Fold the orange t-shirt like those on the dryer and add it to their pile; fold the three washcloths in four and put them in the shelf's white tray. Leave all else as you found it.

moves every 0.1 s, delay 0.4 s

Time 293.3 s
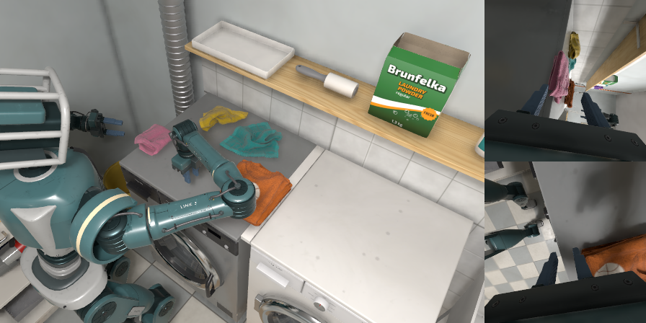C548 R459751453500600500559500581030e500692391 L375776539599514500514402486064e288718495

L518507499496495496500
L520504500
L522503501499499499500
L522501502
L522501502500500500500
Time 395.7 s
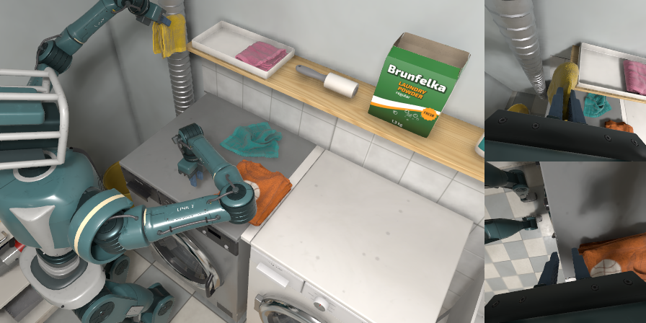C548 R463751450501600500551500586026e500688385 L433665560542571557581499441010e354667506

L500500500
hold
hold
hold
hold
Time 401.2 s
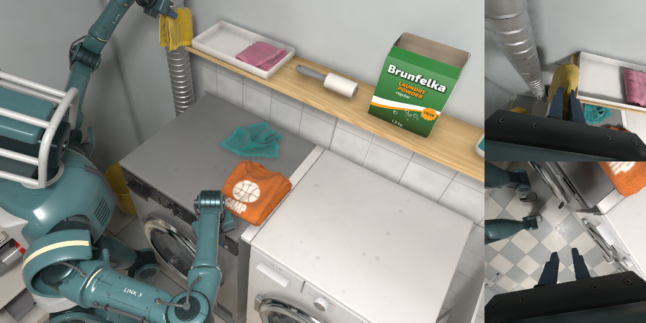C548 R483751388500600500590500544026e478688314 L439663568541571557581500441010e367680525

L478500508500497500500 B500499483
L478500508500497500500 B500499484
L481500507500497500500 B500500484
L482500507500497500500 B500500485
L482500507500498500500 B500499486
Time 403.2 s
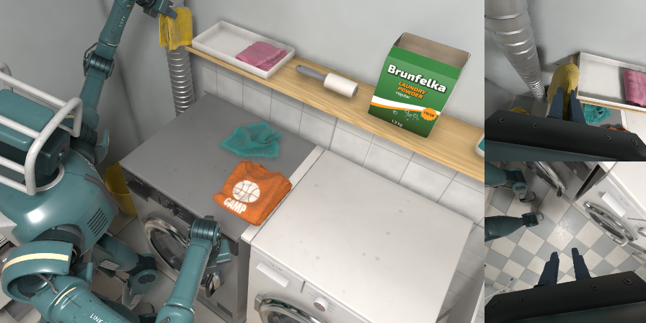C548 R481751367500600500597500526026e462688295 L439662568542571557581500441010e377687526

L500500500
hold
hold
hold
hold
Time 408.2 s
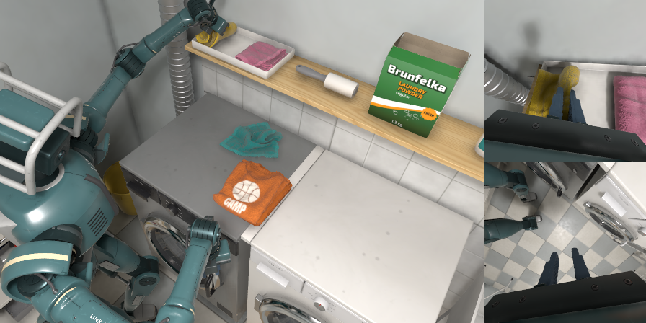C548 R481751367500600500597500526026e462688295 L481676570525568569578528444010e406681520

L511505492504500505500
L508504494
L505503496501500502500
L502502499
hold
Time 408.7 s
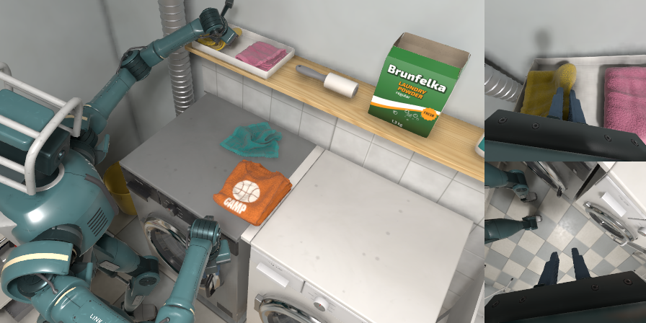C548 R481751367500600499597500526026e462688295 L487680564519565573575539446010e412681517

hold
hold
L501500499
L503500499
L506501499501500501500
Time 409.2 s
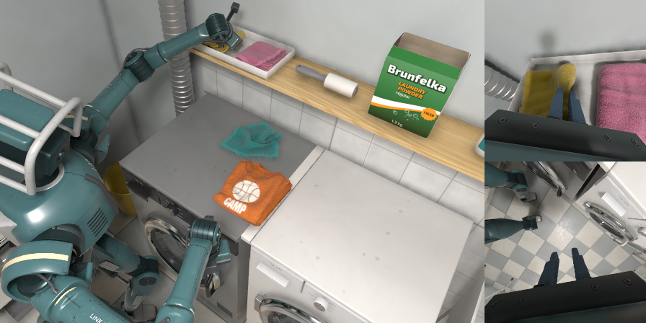C548 R481751367500600500597500526026e462688295 L490682563517564575574542447010e415681516

L508502498
L507502498
L505501499
hold
hold
hold
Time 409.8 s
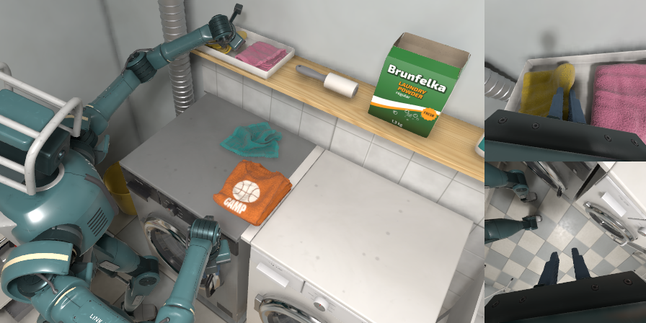C548 R481751367500600500597500526026e462688295 L492682562517564575573543447010e417681515

L500500500500500500522
hold
hold
hold
hold
hold
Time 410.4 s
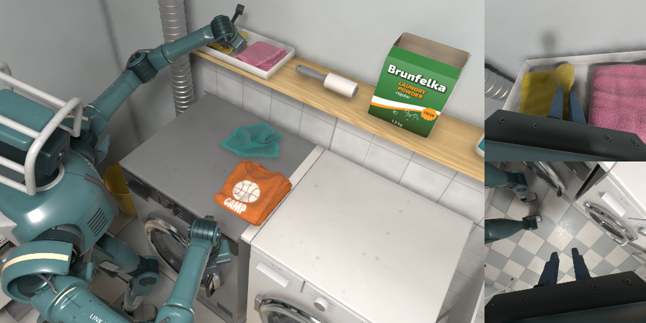C548 R481751367500600500597500526026e462688295 L494683562517564575573543447010e418681514

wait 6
L502499498
L505498495500501499500
L509494491499501498500
L510490489498500497500
L507485488496500495500
L502482488495500493500
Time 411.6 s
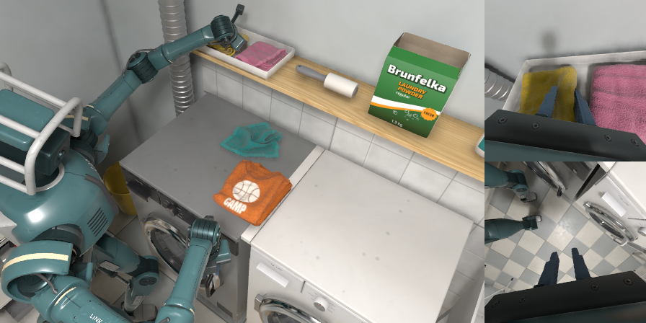C548 R481751367500600500597500526026e462688295 L494682562517564575573543447032e418681514

L498480488494500492500
L495481487494500492500
L492483486495500493500
L489485487495500494500e489494505
L487487486495500494500
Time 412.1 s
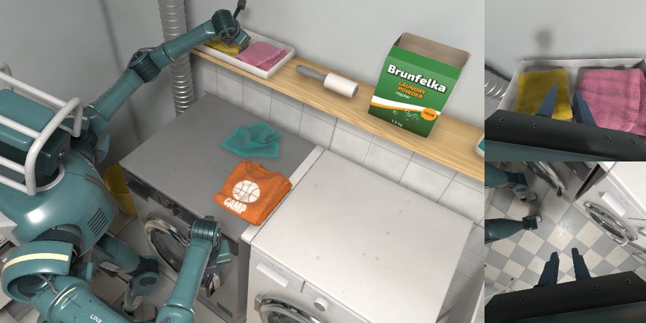C548 R481751367500600500597500526026e462688295 L498676556522566572576534445032e421678511

L487488485496500494500
L487491486496500495500
L488492488496500496500
L490494490498500497500
L493497493499500498500
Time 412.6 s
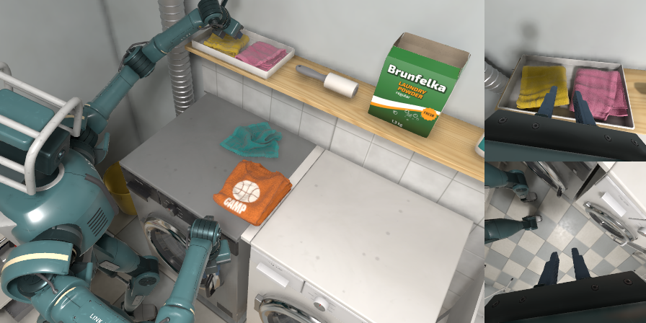C548 R481751367500600500597500526026e462688295 L493667548532569565580518442032e416675513

L497499497499500499500
hold
hold
L504501498499501501497
L510502496498502501500
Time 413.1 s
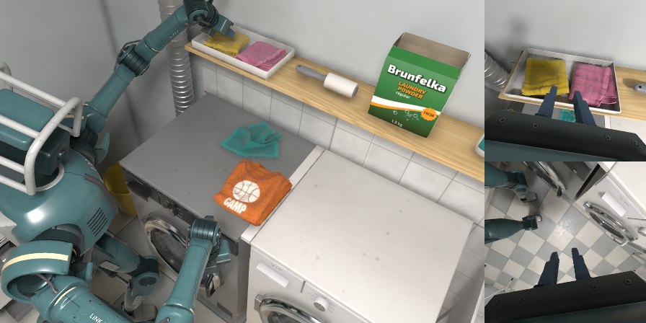C548 R481751367500600500597500526026e462688295 L487663542537570561580509441032e412675516

L517504493497503501500
L522506491497504501500
L526508489496505501500
L527510490495506501500
L528513491495506501500
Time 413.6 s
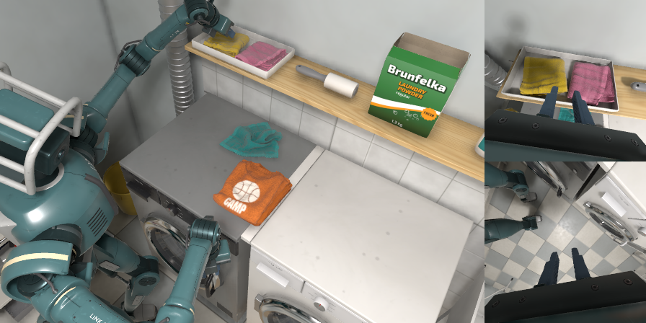C548 R481751367500600500597500526026e462688295 L489664541537571559580508440029e413675515

L527515492495506501500
L525517492495507502500
L523519494496508502500
L521520496496507501500
L518520497497506501500
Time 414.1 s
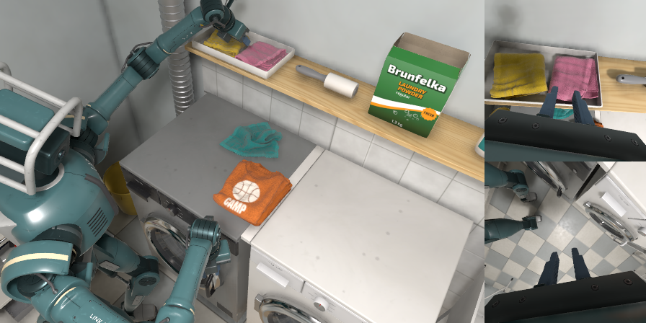C548 R481751367500600499597500526026e462688295 L503669536541577550573505432029e422673509

L513515498498505501500
L507509499498504500500
L503504500
L501502500
hold
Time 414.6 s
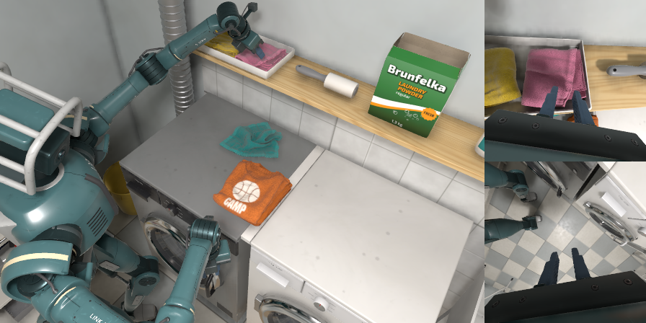C548 R481751367500600499597500526026e462688295 L514678533544581539565501424029e429675504

hold
L499501500
L499503500
L499505500
L499507500
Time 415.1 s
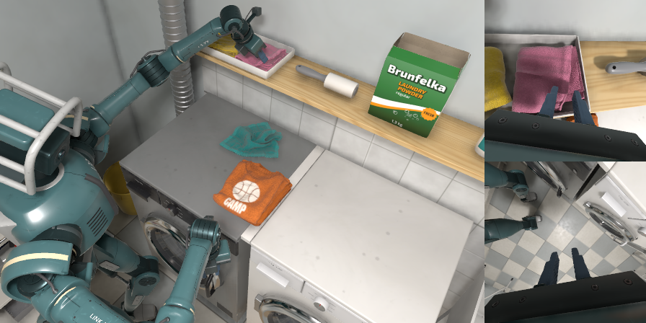C548 R481751367500600500597500526026e462688295 L517682533545582535561500421029e430676504

L499507501501499500500
L500504500
L500502500500500500500
hold
L500500500
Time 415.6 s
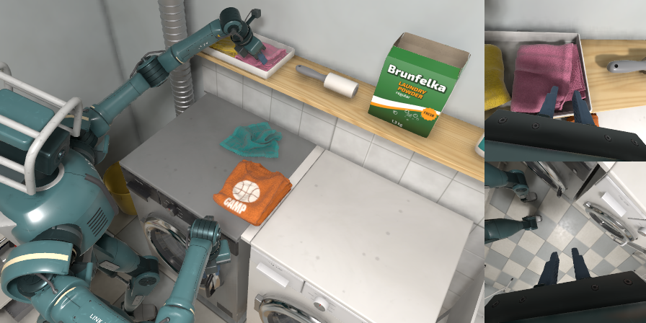C548 R481751367500600500597500526026e462688295 L517684533545582535562500421029e429678505

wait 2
L500500500
L500501500
hold
L500501500
L500501500
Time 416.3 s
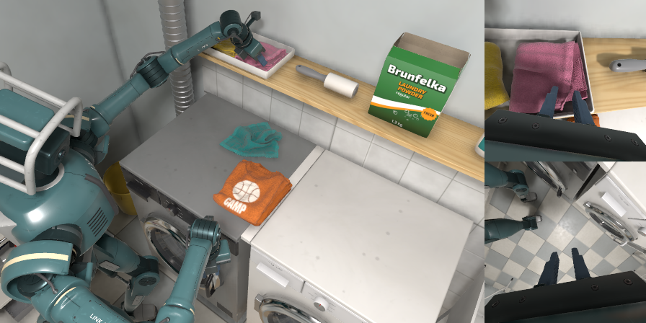C548 R481751367500600500597500526026e462688295 L516685533545582536562500421029e428679506

L500502500
hold
hold
hold
L499500501500500500497
L499500502500500500496
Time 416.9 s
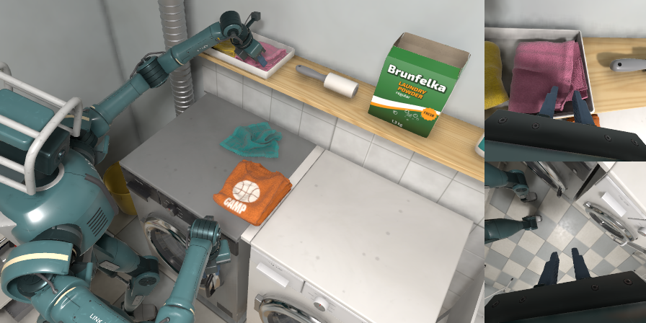C548 R481751367500600500597500526026e462688295 L516685533545582536562500421029e428679506

L499500502
L499500502500500500497
L498499502
L498499502500500500497
hold
L499500501500500500497
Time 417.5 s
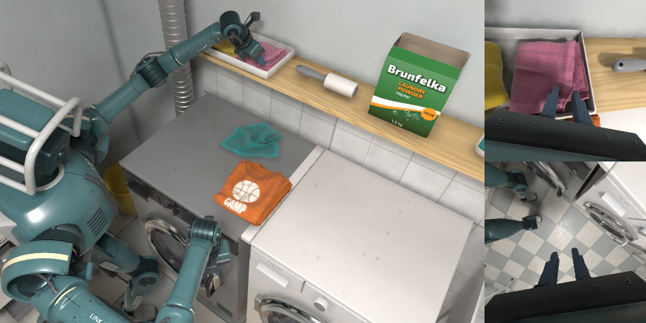C548 R481751367500600500597500526026e462688295 L516686533545582536562500421025e428680507

hold
L500500500500500500497
hold
L500500500500500500497
hold
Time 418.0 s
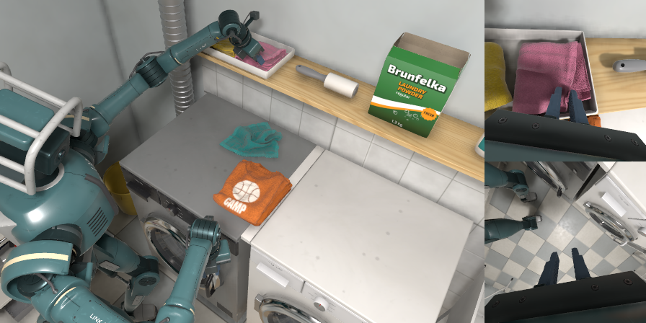C548 R481751367500600500597500526026e462688295 L515686534545582536562500421016e427680507

L500500500500500500497
hold
L500501500500500500497
hold
L500500500
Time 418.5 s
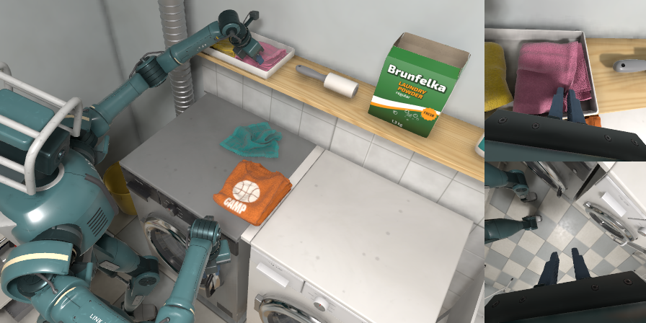C548 R481751367500600500597500526026e462688295 L515685534545582536562500421009e427680507

L501499500500500500508
L502499500500499500500
L504498500500498500508
L505497499500497500500
L506497499500496500500
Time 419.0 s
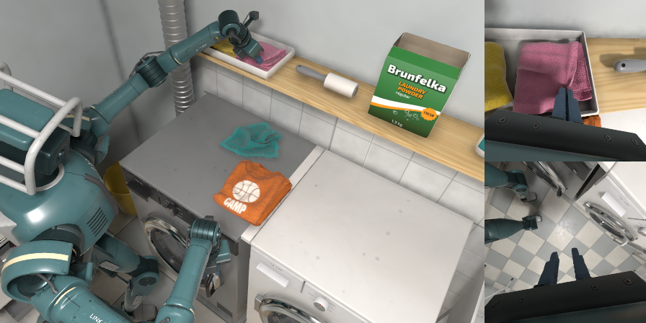C548 R481751367500600500597500526026e462688295 L515686534545582536562500422002e427680507

L506498499500495500500
L507499499500495500500
L507499499500496499500
L507500499500496499500
L506500500500496500500
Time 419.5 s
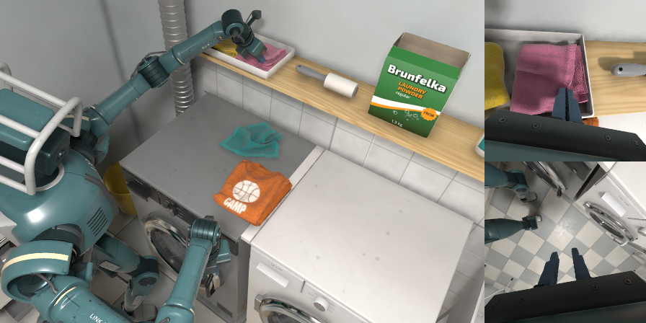C548 R481751367500600500597500526026e462688295 L517685534543582537565500424003e430678504

L507500499500496500500
L507500499500496500500
L507501499500496500500
L506501499500496500500
L504501499
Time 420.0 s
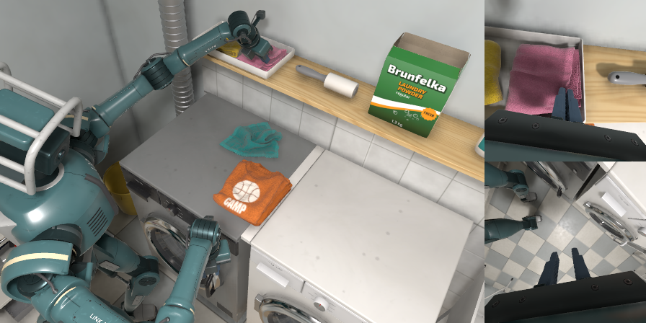C548 R481751367500600499597500526026e462688295 L521684534540582541571500430003e434675499

L503501499500498500500
hold
hold
hold
L500500500500500500510
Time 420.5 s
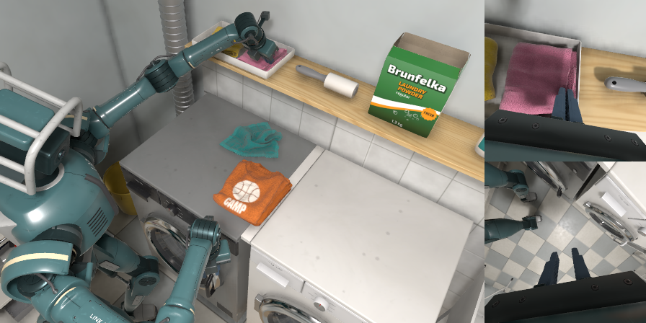C548 R481751367500600500597500526026e462688295 L524685533537582543576500435003e438673492

hold
hold
hold
hold
hold
hold
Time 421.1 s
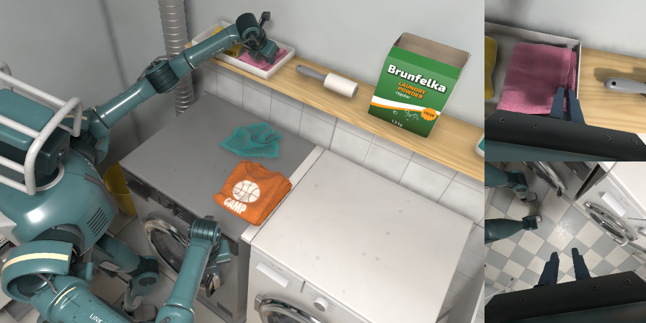C548 R481751367500600500597500526026e462688295 L524685533537582544577500436012e439673491

hold
L499497499
L498492498
L497486495
L495483493501500500500
L491482491501500499500
L488482490501500499500
L485483489501500499500
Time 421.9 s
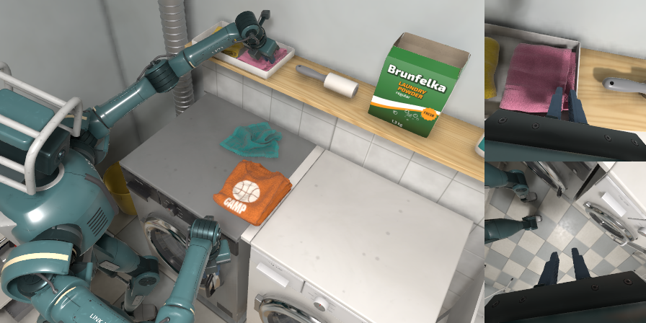C548 R481751367500600499597500526026e462688295 L524683532537582544577500436013e439672491

L484485488501500499500
L482487489501500499500
L481489489501500499500
L481491490501500499500
L482493491
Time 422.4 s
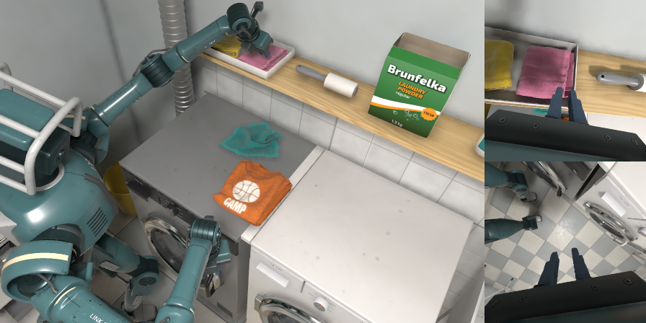C548 R481751367500600500597500526026e462688295 L518673527538580545576500436013e435670494

L487496493
L492497495501500500500
L496499498
L498500499
hold
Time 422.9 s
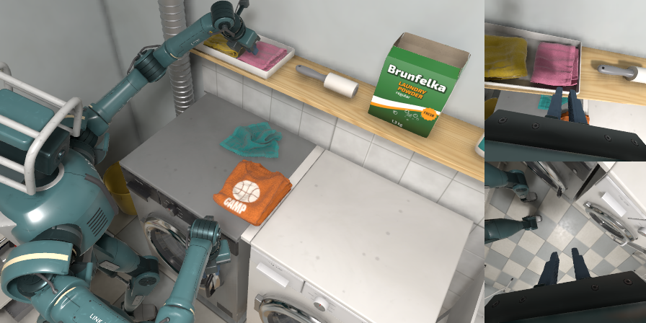C548 R481751367500600500597500526026e462688295 L509668522540579547576499436013e429671502

hold
L495502496499501501511
L487504492499503501500
L477507488499505501500e482506517
L470512483498506502500e473504521
L466518481497507503500e466504523
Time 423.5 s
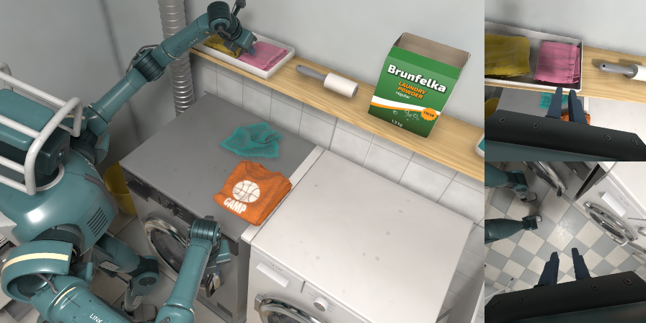C548 R481751367500600500597500526026e462688295 L507667520540578548577500436013e427671504

L464525482497508504500e462504523
L468533488496510506500e463508521
L474539494494512507500
L480544498494512508500
L484547500494510508500
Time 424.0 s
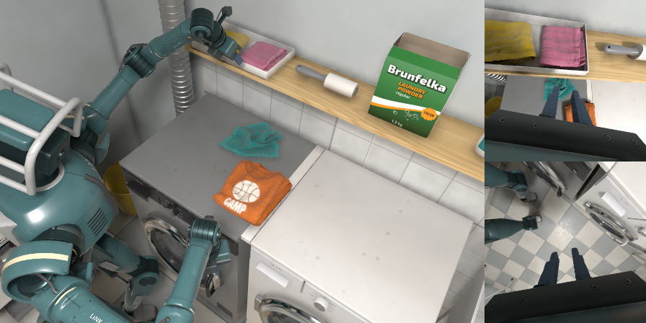C548 R481751367500600500597500526026e462688295 L494672513542581542570500429024e416674513

L487547500495509508500
L489547501495509508500
L491547502495510508500
L492547503496509507500
L492547503496509507500
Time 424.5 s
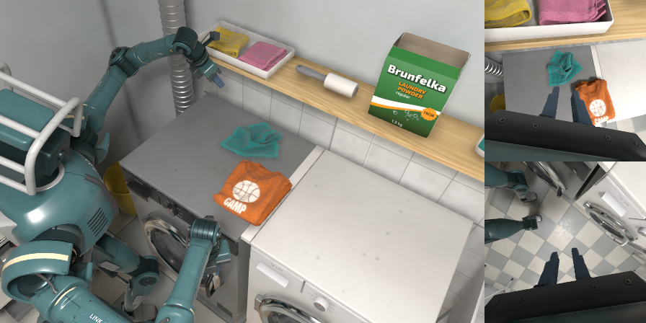C548 R481751367500600500597500526026e462688295 L482691509540587528556501417024e400682522

L494547504496509508500
L496547507497508508500
L498546510497508508500
L500545511497508509500
L503545512498507509500
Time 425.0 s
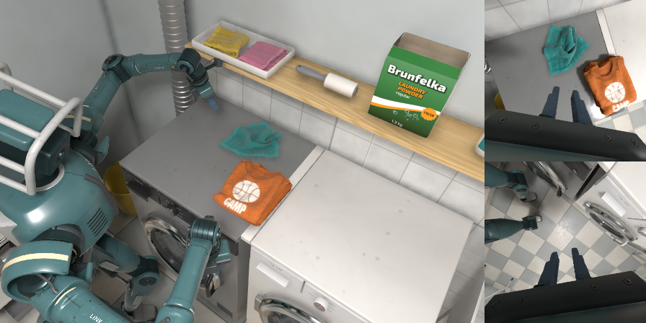C548 R481751367500600500597500526026e462688295 L476719510530595513539500408024e392691525

L505545513498507508500
L505545514498508508500
L506544514498507507500e517506496
L508543514499505506500
L509540514500503504500
